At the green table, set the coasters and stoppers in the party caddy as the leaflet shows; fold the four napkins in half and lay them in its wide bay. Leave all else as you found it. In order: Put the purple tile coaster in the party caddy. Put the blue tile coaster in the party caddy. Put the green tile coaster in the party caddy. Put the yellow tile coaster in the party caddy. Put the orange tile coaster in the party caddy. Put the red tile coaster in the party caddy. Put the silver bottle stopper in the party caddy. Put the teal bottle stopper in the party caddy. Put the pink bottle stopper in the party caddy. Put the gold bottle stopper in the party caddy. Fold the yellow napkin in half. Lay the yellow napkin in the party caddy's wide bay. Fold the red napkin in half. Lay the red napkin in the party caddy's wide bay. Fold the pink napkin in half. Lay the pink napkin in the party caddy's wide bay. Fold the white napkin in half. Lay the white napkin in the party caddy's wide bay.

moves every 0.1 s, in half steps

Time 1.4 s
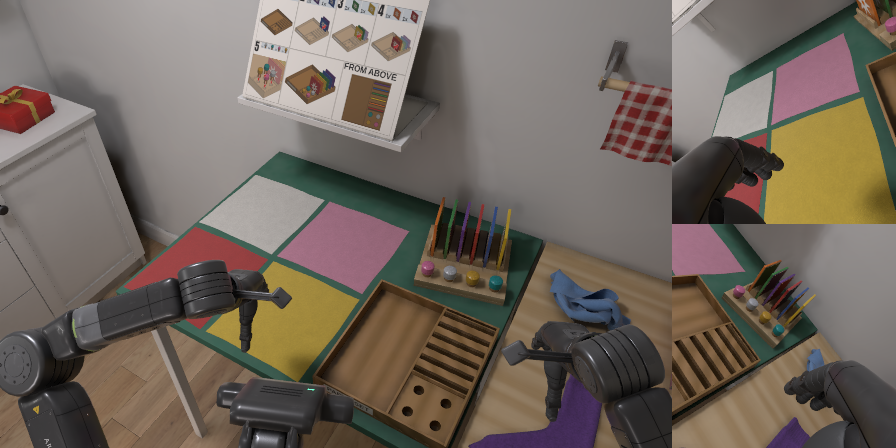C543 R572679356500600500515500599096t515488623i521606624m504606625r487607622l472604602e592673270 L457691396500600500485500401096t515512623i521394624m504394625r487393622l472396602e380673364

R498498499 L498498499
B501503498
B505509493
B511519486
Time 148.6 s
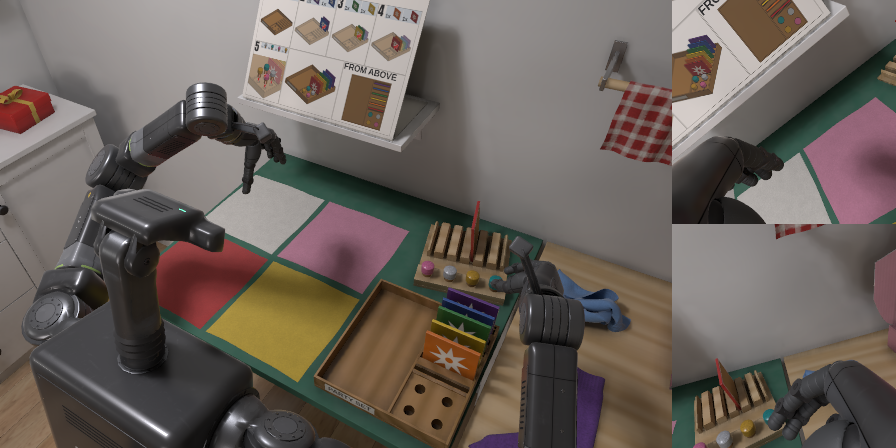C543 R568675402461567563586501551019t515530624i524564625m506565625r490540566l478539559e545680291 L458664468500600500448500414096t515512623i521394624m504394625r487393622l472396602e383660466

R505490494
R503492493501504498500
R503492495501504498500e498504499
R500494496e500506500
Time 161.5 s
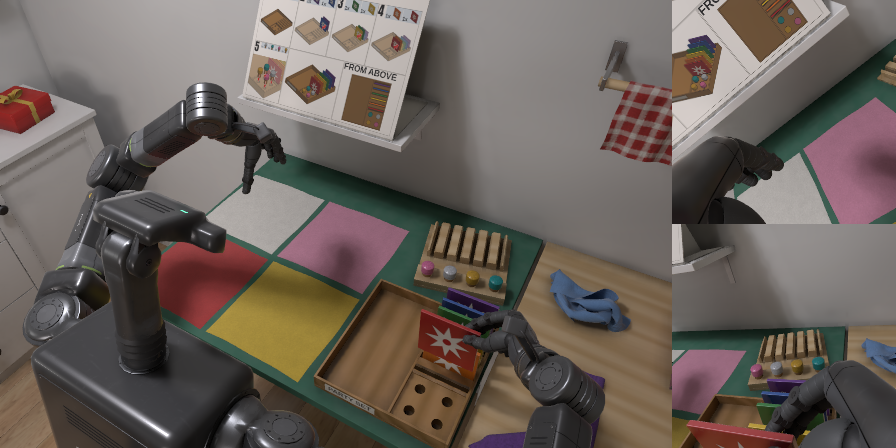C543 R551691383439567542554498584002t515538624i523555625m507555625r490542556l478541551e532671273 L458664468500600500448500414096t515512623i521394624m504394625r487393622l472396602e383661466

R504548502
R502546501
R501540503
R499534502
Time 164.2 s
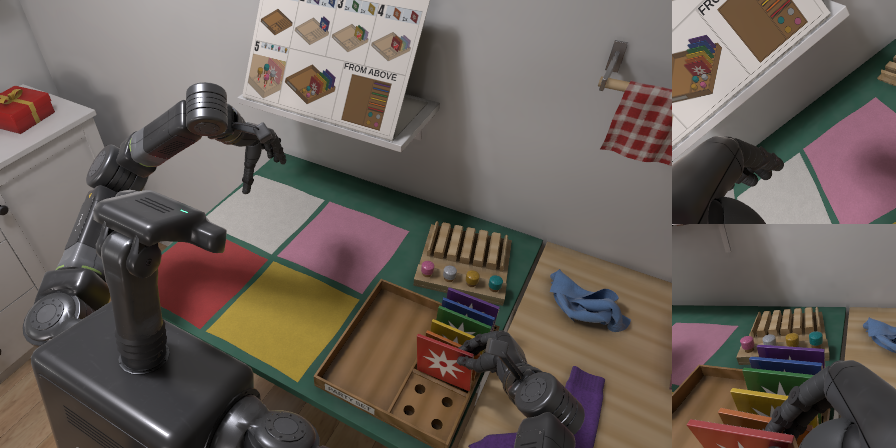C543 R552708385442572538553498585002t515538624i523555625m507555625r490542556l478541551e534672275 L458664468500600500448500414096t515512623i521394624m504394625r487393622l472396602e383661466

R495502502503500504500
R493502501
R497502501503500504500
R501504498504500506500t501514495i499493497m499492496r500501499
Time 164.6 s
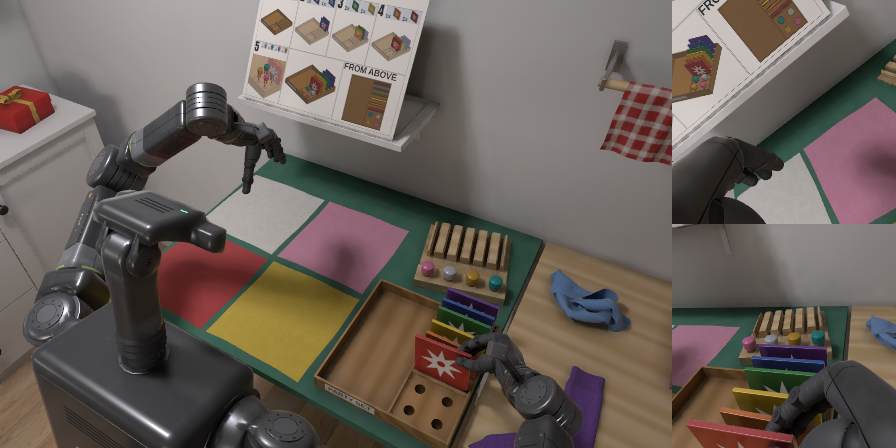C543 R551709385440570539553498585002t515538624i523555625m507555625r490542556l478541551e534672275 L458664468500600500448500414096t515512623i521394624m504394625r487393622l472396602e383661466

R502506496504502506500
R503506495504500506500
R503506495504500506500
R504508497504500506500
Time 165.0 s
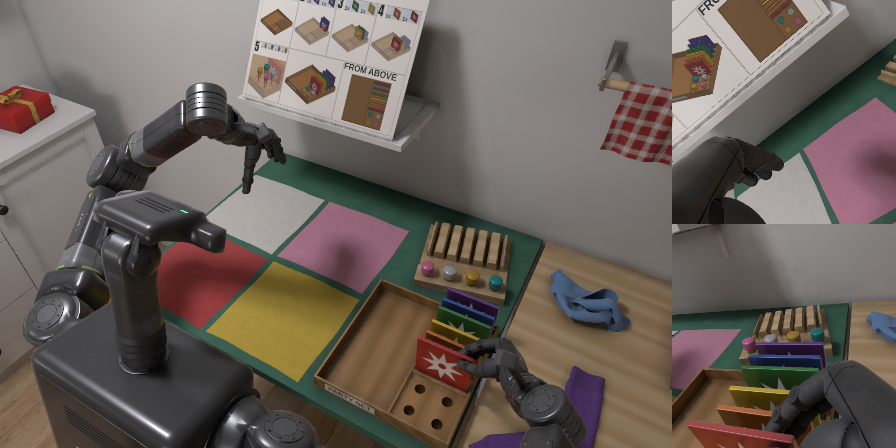C543 R552711384437566541553498585002t515538624i524555625m506555625r490543556l478541551e534673275 L458664468500600500448500414096t515512623i521394624m504394625r487393622l472396602e383661466

R502510496
R502510496503500504500
R502508496
R501504498
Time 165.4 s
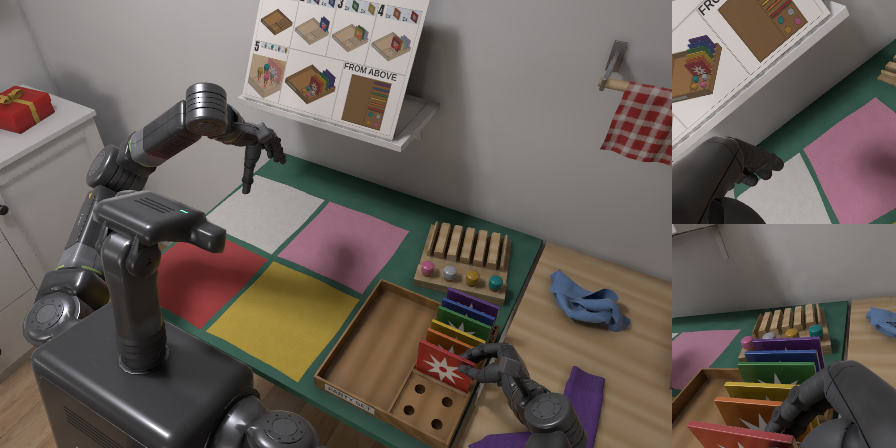C543 R553713384436564542553498584002t515538624i524555625m507555625r490543556l478541551e534674275 L458664468500600500448500414096t515512623i521394624m504394625r487393622l472396602e383661466

R498502499
hold
R497498501
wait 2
R497500501
R497502501t501511497i499496499m499495498
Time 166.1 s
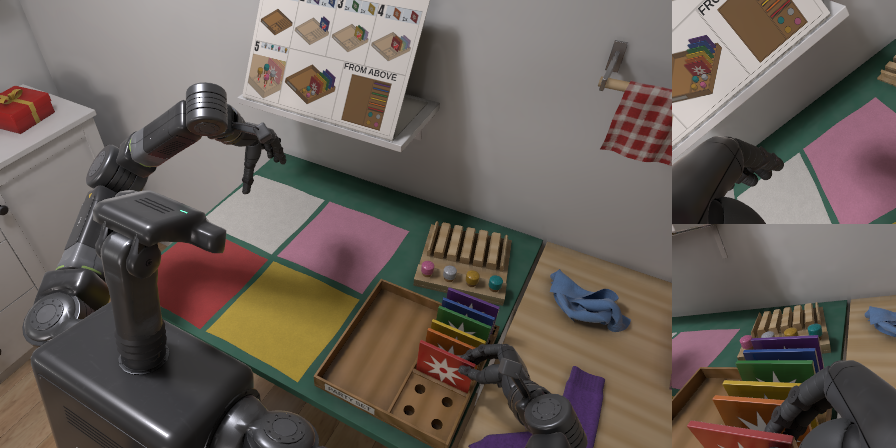C543 R553714384436564542554498584002t515538624i524555625m506555625r490543556l478541551e534674275 L458664468500600500448500414096t515512623i521394624m504394625r487393622l472396602e383661466

R497504501t500504499i500499499m500498499
R497502501t500499500i500501500m500501500
R497500501m500502500
Rt500501499m500501500
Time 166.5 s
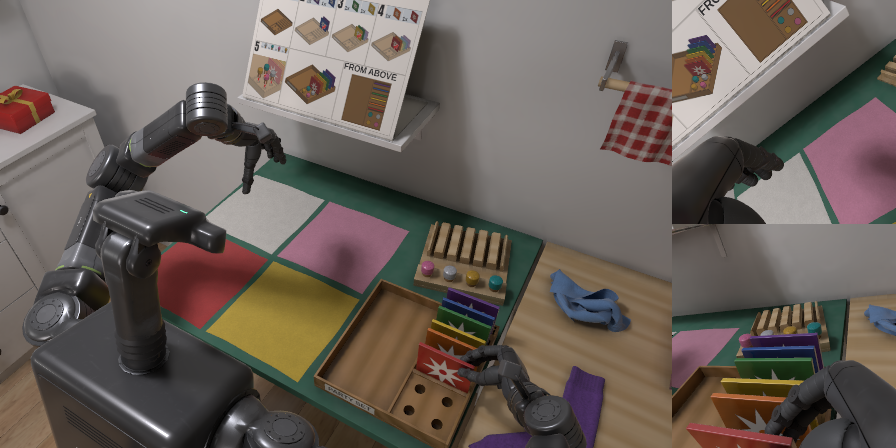C543 R553715384436564543554498584005t514535625i524556625m506555625r490543556l478541551e534674275 L458664468500600500448500414096t515512623i521394624m504394625r487393622l472396602e383661466

R496496498t500501499i500501500
R497496496t500499499i500503500m500504500
R499494497t501497500i500503500m500506500
R502492496i500503500m500506500
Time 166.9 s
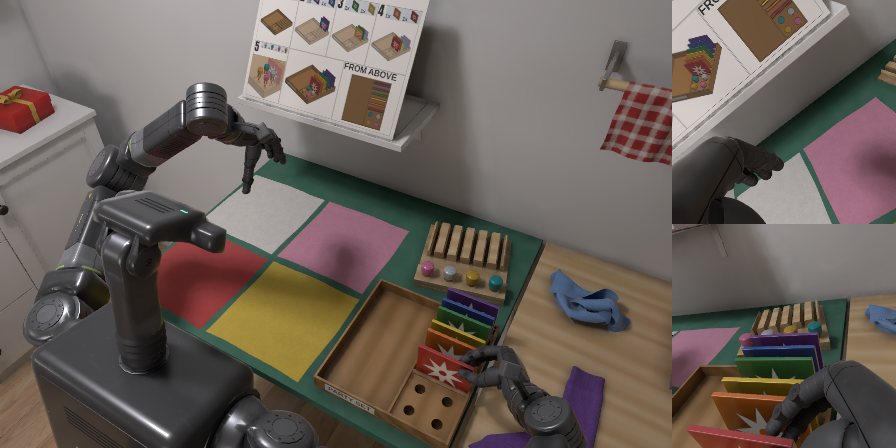C543 R553715383436564542554498584009t514534624i524558625m506557624r490543556l478541551e534674275 L458664468500600500448500414096t515512623i521394624m504394625r487393622l472396602e383661466

R504490495t500498500m501506501
R504490495m501506501
R508486493
R511480490i500501500m500505501r500499502l500499501
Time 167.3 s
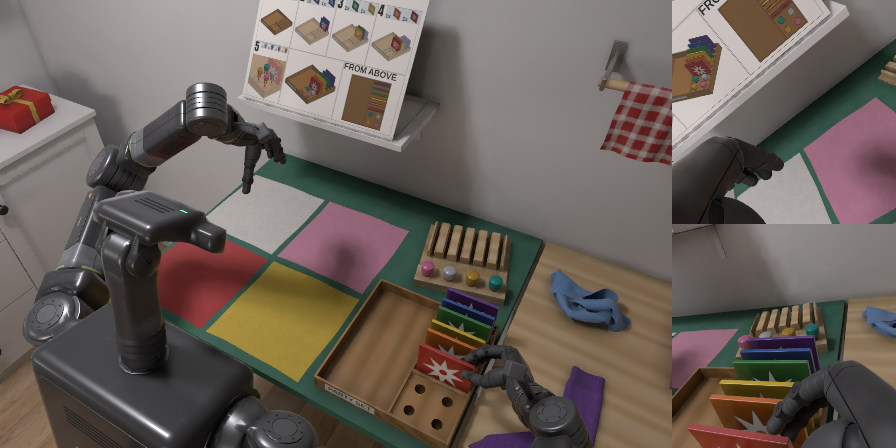C543 R554713382436564542554498584014t515532624i524560625m507562625r490543556l478541551e534673275 L458664468500600500448500414096t515512623i521394624m504394625r487393622l472396602e383661466

R514478489m500503500r500497503l501497503
R513480491m500499500r500498506l501498505
R511482492i500501500m500497500r500499504
R507486494l500500502
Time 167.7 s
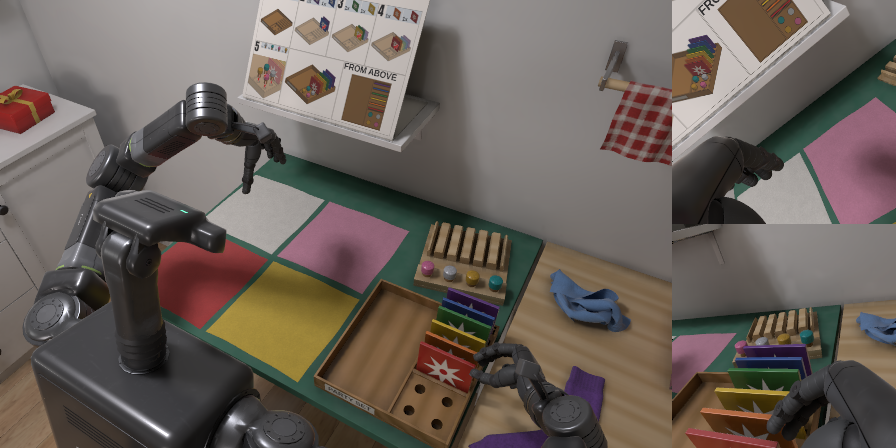C543 R558709380436564542553498584015t515532624i524561625m507563625r490540561l479539555e534673275 L458664468500600500448500414096t515512623i521394624m504394625r487393622l472396602e383661466

R504490495r500500502l500501503
hold
Rr500500502l500500503
Rr500500502
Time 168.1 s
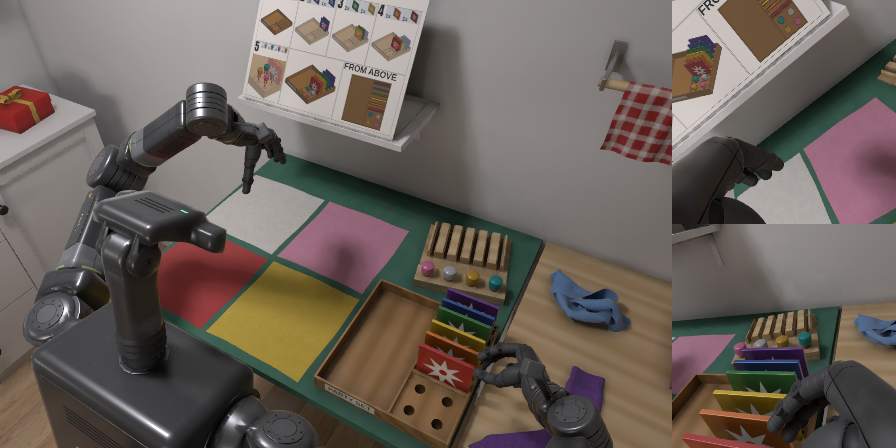C543 R559708380436564542553498584015t515532624i524561625m507562625r490540563l478540558e534673275 L458664468500600500448500414096t515512623i521394624m504394625r487393622l472396602e383661466

R497496501r500500502
R496486498r500500502e500492500 L495486497e507498499
R496470498e499478497 L494470495501500498500e511490494
R497454496503500499500e500466496 L494452495e512476488
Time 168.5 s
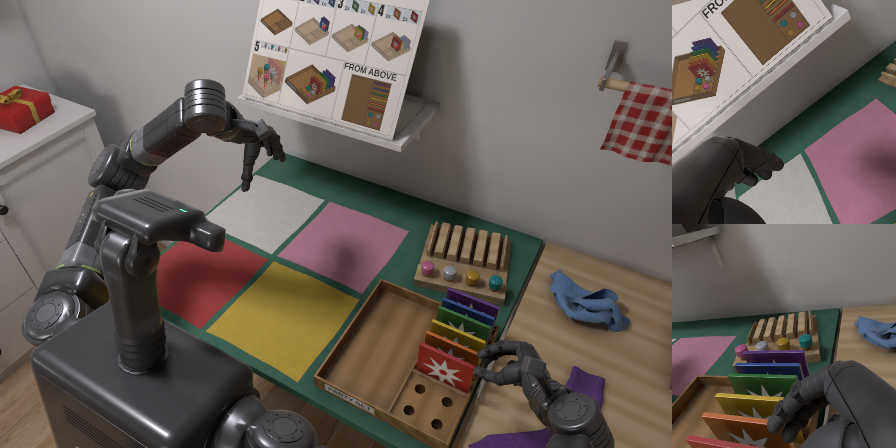C543 R558706380436564542553498585015t515532624i524561625m507562625r490540565l478539559e533671274 L458661468500600500448500414096t515512623i521394624m504394625r487393622l472396602e384660465

R496444498e502458496 L495442496503500499500e509462485
R496448498e504458497 L497448496e507462486
R496454498e503458499 L497456501e504464486
R497460501e503464499 L496462503e503468488
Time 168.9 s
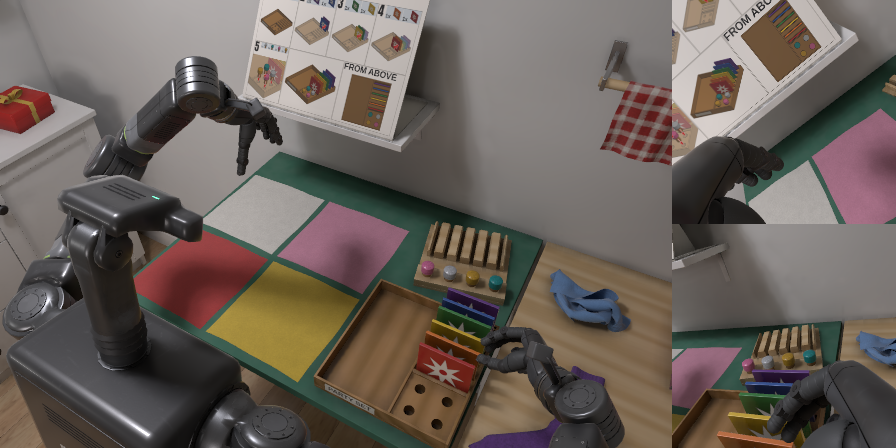C543 R558695379436563543553497585015t515532624i524561625m507562625r490540566l478539559e534663273 L457650467500600501448501414096t515512623i521394624m504394625r487393622l472396602e386652462

R499464502e503466499 L497466501e503472488
R499460502e503462499 L498462499e503468488
R498460499e503460499 L498462499500500500500e503466488
R496460498e503460499 L497462501e503466488
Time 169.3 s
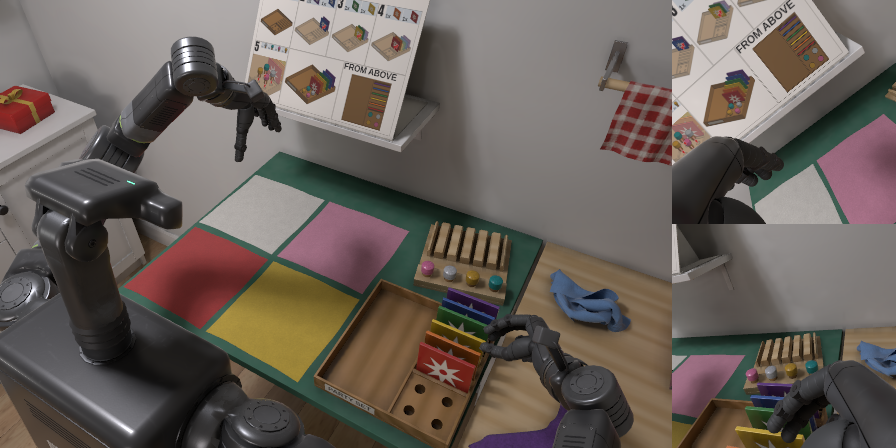C543 R558688379436563543553497585015t515532624i524561625m507562625r490540566l478539559e534655273 L457643467500600501448501414096t515512623i521394624m504394625r487393622l472396602e386646460

R497458501e502456501 L498460504e503464488
R498466504497500501500e503460504 L498466504e505470489
R499478502e505466504 L500480504497500501500e502478492
R499488502e502478501
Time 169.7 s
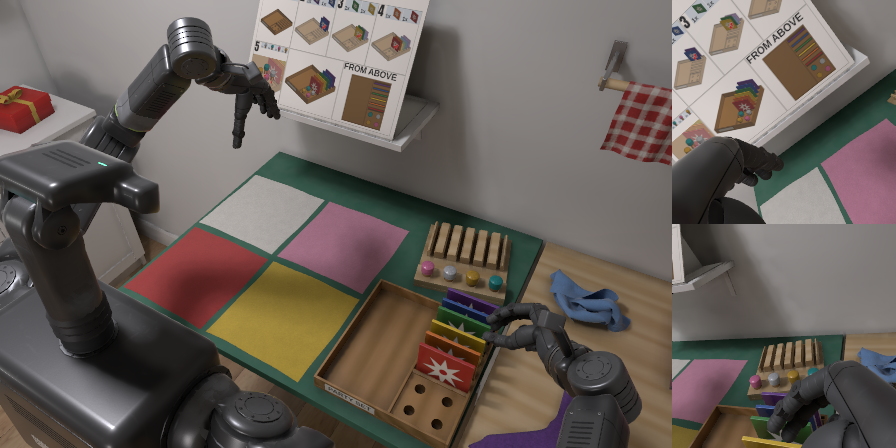C543 R559681380435564542553498585015t515532624i524561625m507562625r490540566l478539559e535647274 L458636468500600500448500414096t515512623i521394624m504394625r487393622l472396602e386639458

L499500502500500500500
hold
hold
hold
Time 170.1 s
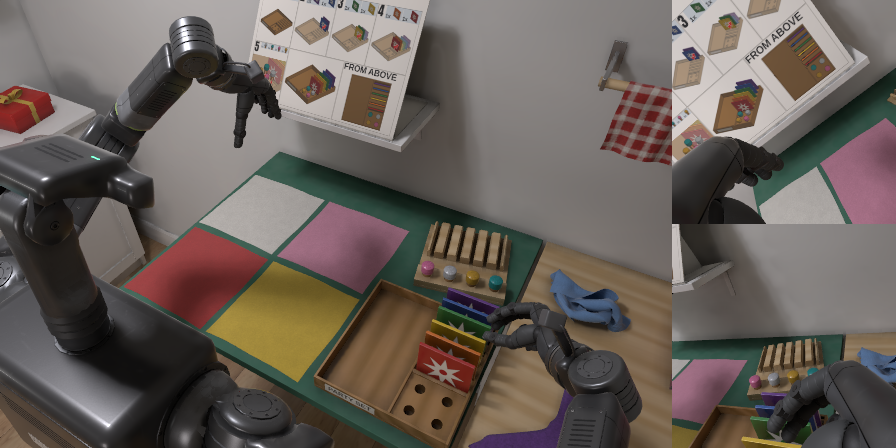C543 R559681380435564542553498585015t515532624i524561625m507562625r490540566l478539559e535646274 L458637468500600500448500414096t515512623i521394624m504394625r487393622l472396602e386639458

R497496505500500496500i500501500
R496500514497498492500t500498500i500502500m500501500
R494504528495496487500 L496498498
R494506541493496481500t500497500i500502500m500502500
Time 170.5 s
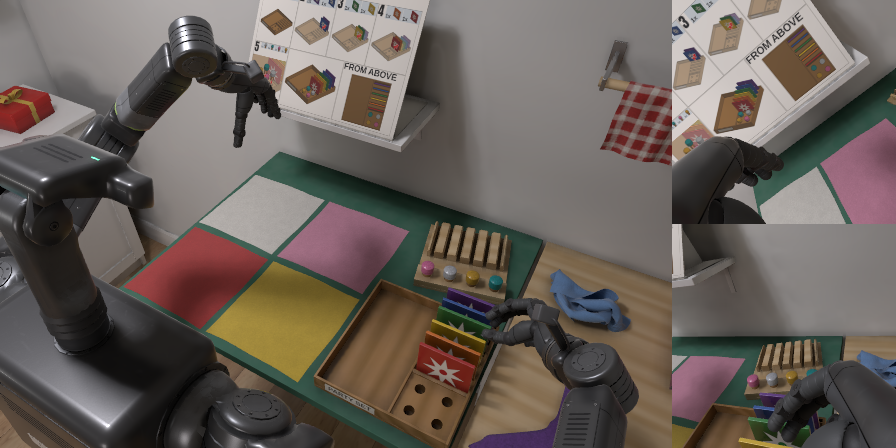C543 R558682383438567540552497585017t514531624i524563625m507563625r490540566l478539559e536647276 L458636468500600500448500414096t515512623i521394624m504394625r487393622l472396602e386639458

R493506552490494475500
R492508558488492470500t501498500i500503500m500503500
R493510567487492467500
R491512571488492465500t500498500i500503500m499503500
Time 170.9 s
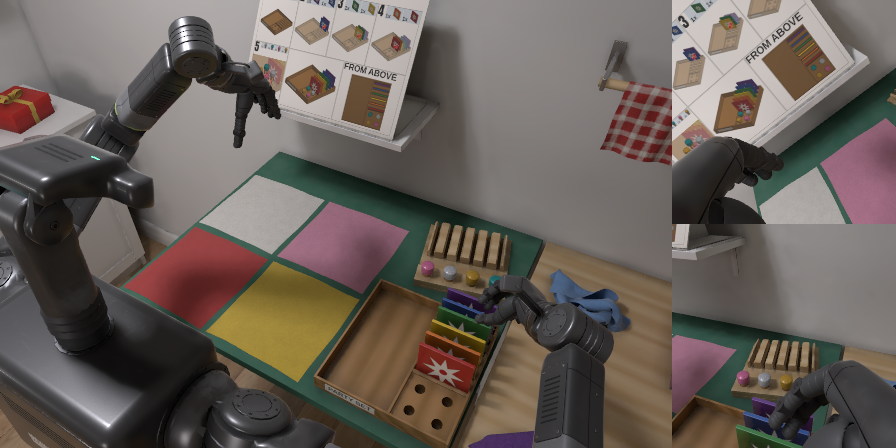C543 R558685394451581531547495588022t515528624i524566625m507566625r490540566l478539559e542654285 L458636468500600500448500414096t515512623i521394624m504394625r487393622l472396602e386639458

R491514571488492465500t500498500
R491512571487490463500t500497500i500502500m500503500
R490514573487490463500t500497500i500502500
R491514571487492463500t500497500i500503500m500503500
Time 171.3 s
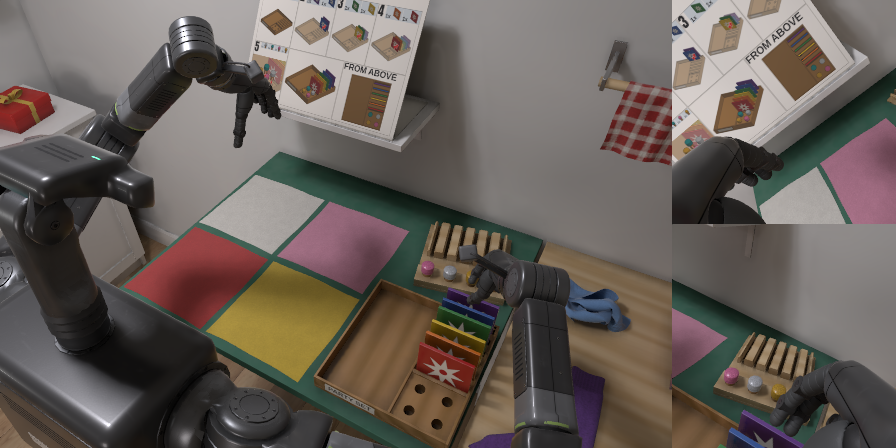C543 R557689409471594520539492592028t515526624i524568625m506569625r490540566l478539559e547661302 L458636468500600500448500414096t515512623i521394624m504394625r487393622l472396602e386639458

R492514569488492465500
R492512565488492465500t500497500i500503500m500503500
R491512566488492465500
R490514568488492465500t500497500i500502500m500502500
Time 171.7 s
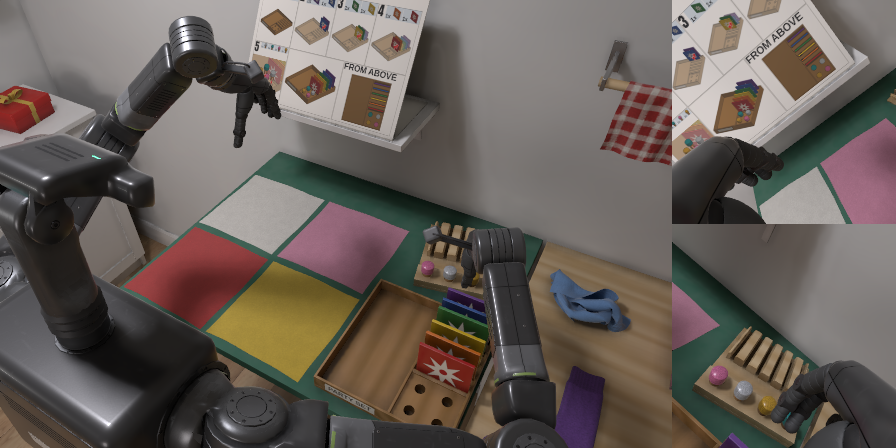C543 R557692423494599510531493595034t515523624i524572625m506572625r490540566l478539559e549664319 L458636468500600500448500414096t515512623i521394624m504394625r487393622l472396602e386639458

R489516570488492465500t500497500i500502500m500502500
R488516572487490463500t500497500i500503500m500502500
R489516570487490463500t500497500m500503500e488494587
R489518570486492465500t500497500i500502500
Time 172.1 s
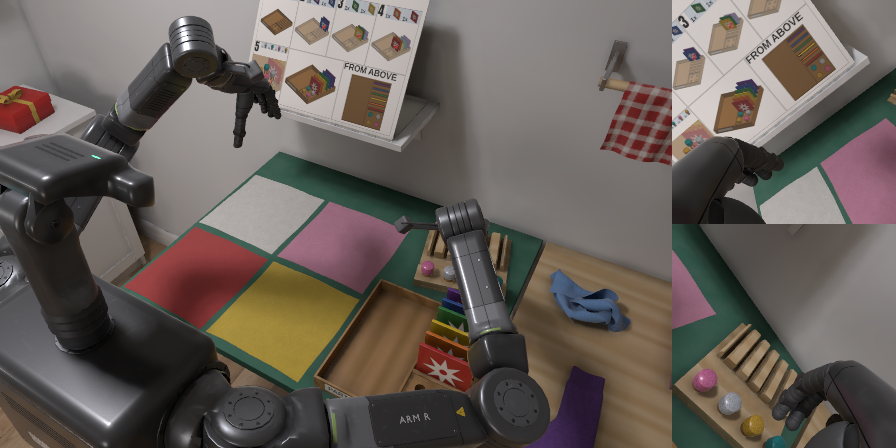C543 R556696437519598500523495597040t515519624i524575625m506574625r490540566l478539559e547665337 L458636468500600500448500414096t515512623i521394624m504394625r487393622l472396602e386639458

R492518565488492468500i500502500m500502500
R491518557489492471500t500498500i500502500m500502500
R497524545491494476500
R497530539495496482500
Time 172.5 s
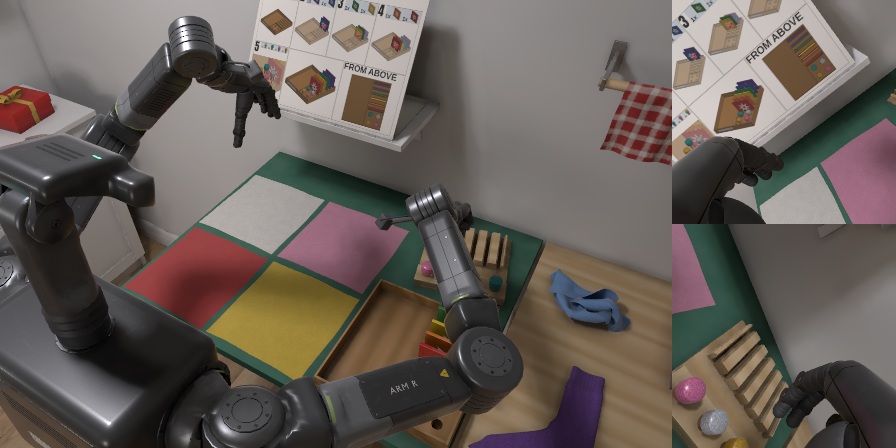C543 R556701450538592494518499598045t514517624i524577625m506577626r490540566l478539559e543665351 L458636468500600500448500414096t515512623i521394624m504394625r487393622l472396602e386639458

R501536527496498489500
R500540518499498493500
R504542511
R503542508
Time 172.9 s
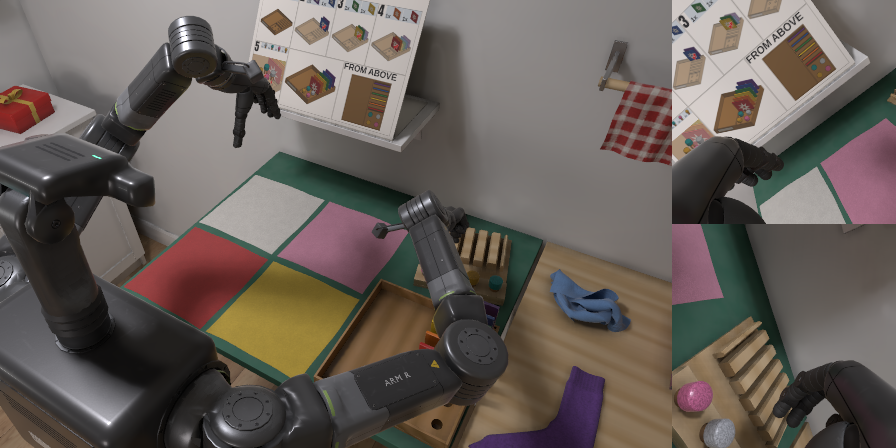C543 R557709454544590493516500599045t514517624i524577625m506577626r490540566l478539559e540669356 L458636468500600500448500414096t515512623i521394624m504394625r487393622l472396602e386639458

R504540506
R504536506
R504532506
R502528505
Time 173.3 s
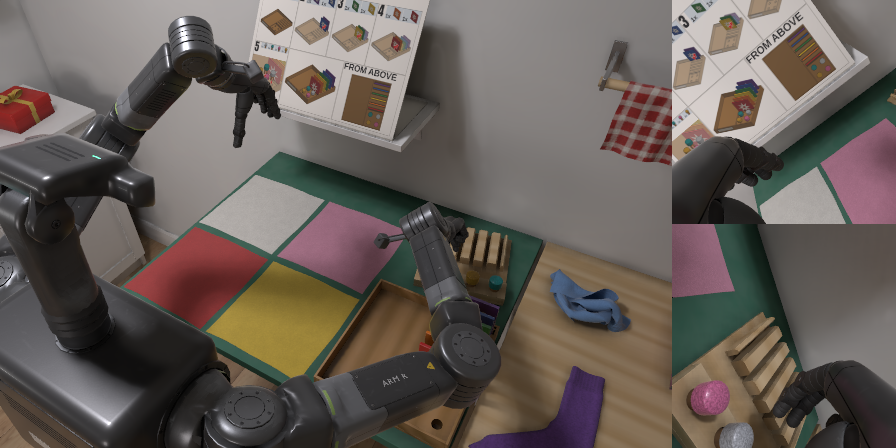C543 R558717456544590493516500599045t514517624i524577625m506577626r490540566l478539559e538672357 L458636468500600500448500414096t515512623i521394624m504394625r487393622l472396602e386639458

R501518503
R500510500
R500502500
R498500499
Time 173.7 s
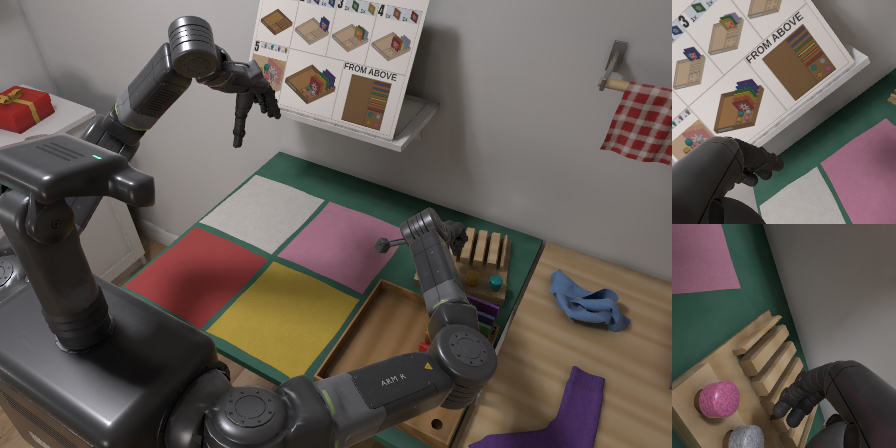C543 R558721456544590493516500599045t514517624i524577625m506577626r490540566l478539559e538674357 L458636468500600500448500414096t515512623i521394624m504394625r487393622l472396602e386639458

hold
hold
R499500497
R499504497
R498510499
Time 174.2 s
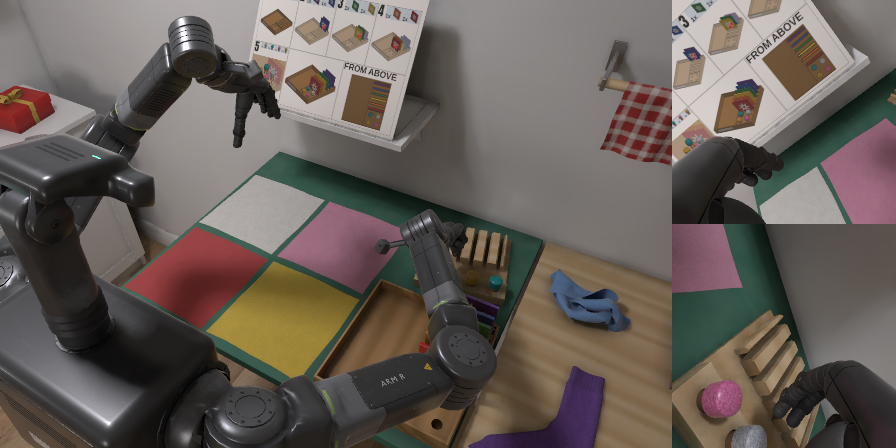C543 R558721456544590493516500599045t514517624i524577625m506577626r490540566l478539559e538674357 L458636468500600500448500414096t515512623i521394624m504394625r487393622l472396602e386639458

R498516499
R498520499
R498522499499500502500t501500500i500499500m500499499e496504503
R496520498m500499499e496502503
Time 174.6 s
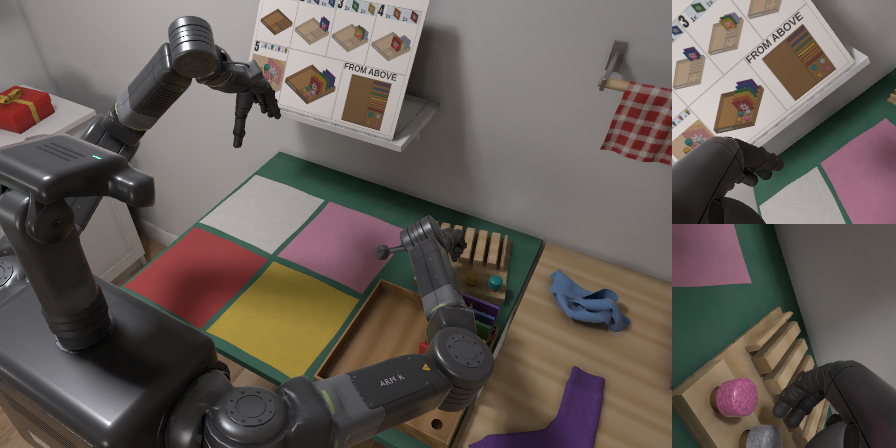C543 R558726456543590492516500599045t515517624i524577625m506577625r490540566l478539559e537676358 L458636468500600500448500414096t515512623i521394624m504394625r487393622l472396602e386639458

R498516499m500499500
R498514499
R498508499
R498502499
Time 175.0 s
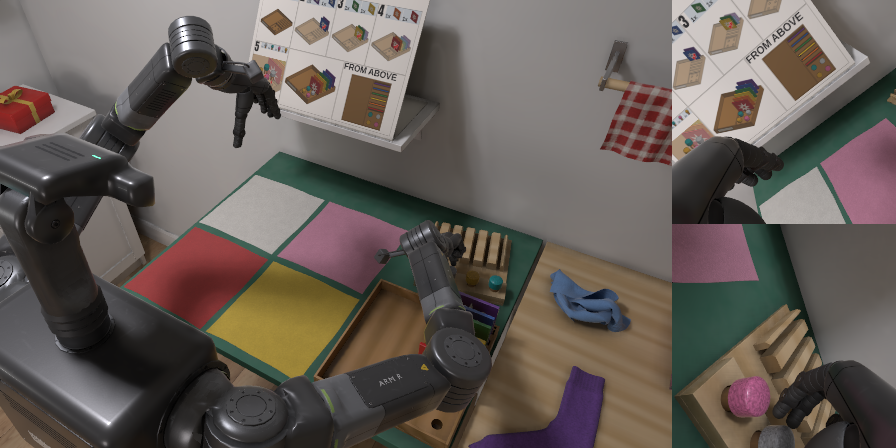C543 R558729457543590492516500599044t515517624i524576625m506576625r490540566l478539559e536677358 L458636468500600500448500414096t515512623i521394624m504394625r487393622l472396602e386639458

hold
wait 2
Rt500505500i500496500m500495500
hold
Ri500496500m500495500
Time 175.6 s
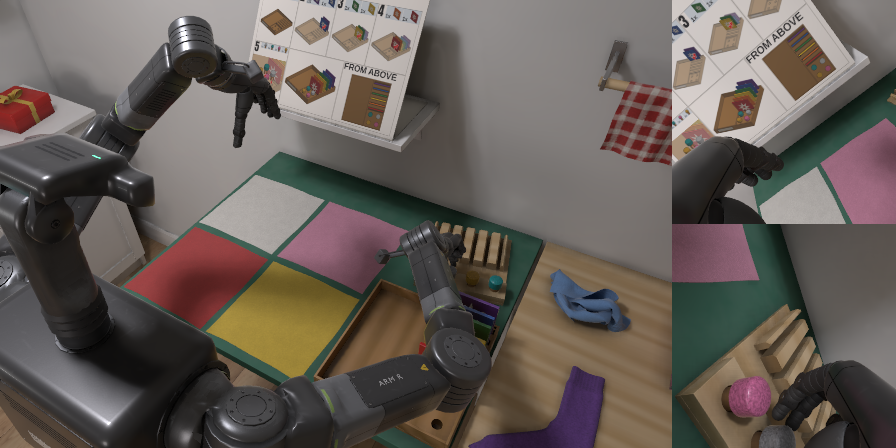C543 R558729457543590493516500599038t515520624i524573625m506572625r490540566l478539559e536677358 L458636468500600500448500414096t515512623i521394624m504394625r487393622l472396602e386639458

Rt500504500i500496500m500495500
Ri500496500m500495500
Rt500503500i500496500m500495500
Rt500504500i500496500m500495500
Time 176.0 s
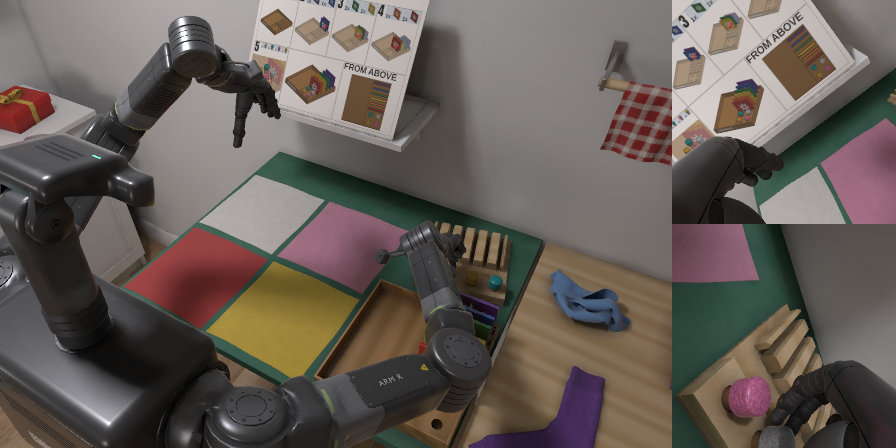C543 R558729457543590493516500599029t515524624i524568625m506566625r490540566l478539559e536677358 L458636468500600500448500414096t515512623i521394624m504394625r487393622l472396602e386639458

Ri500496500m500495500
Rt499499500i500496500m500499500
Ri500499500
Rt500505499m500497499
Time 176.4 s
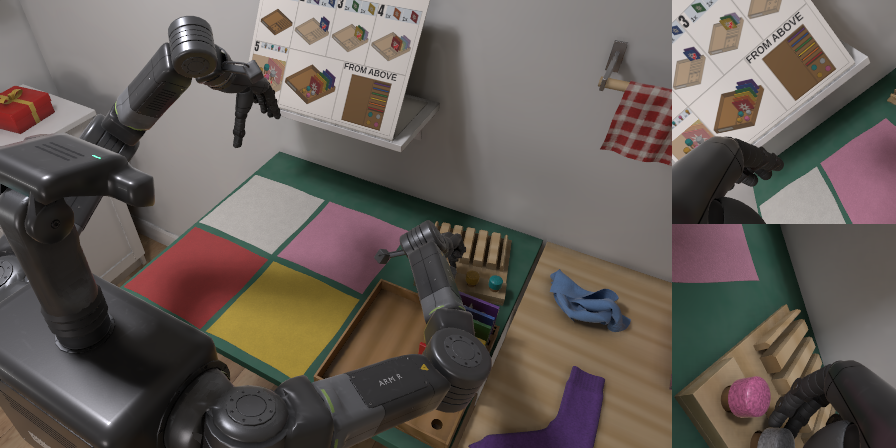C543 R558729457543590493516500599026t515523624i524565625m506565626r490540566l478539559e536677358 L458636468500600500448500414096t515512623i521394624m504394625r487393622l472396602e386639458

Rt501510498i499498499m500495498r500500498l501500498
Rt501513498i499495499m500493498r500500497
Rl501501497
Rr500500497
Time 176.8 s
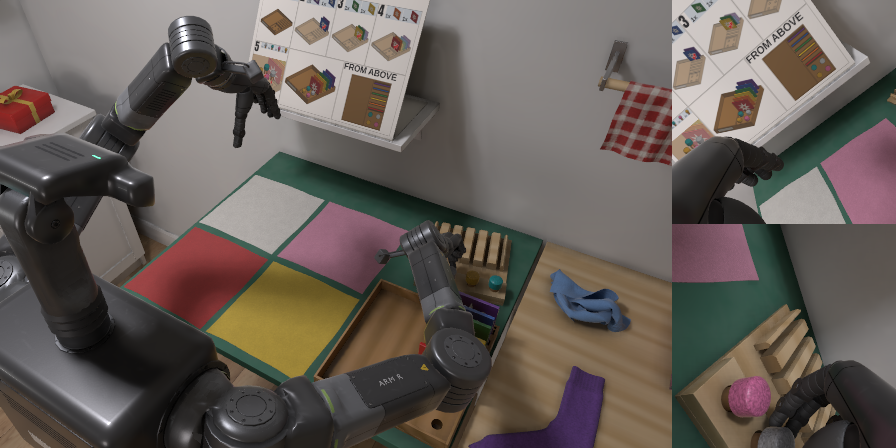C543 R558729457543590493516500599023t515526624i523565625m507564626r490540563l479540557e536677358 L458636468500600500448500414096t515512623i521394624m504394625r487393622l472396602e386639458

Rm499493497r500500497l501500498
Rl500500498
Rt500511497r500500497l500500498
hold
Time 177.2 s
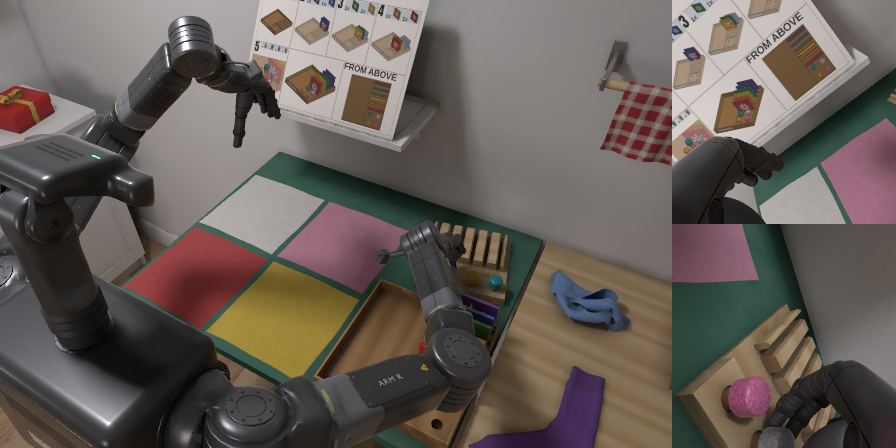C543 R558729457543590492516500599023t515526624i523565625m506563625r491540559l479540554e536677358 L458636468500600500448500414096t515512623i521394624m504394625r487393622l472396602e386639458

Rr500501497l500501498
hold
hold
R499494497r499501499l500501498
R499490497
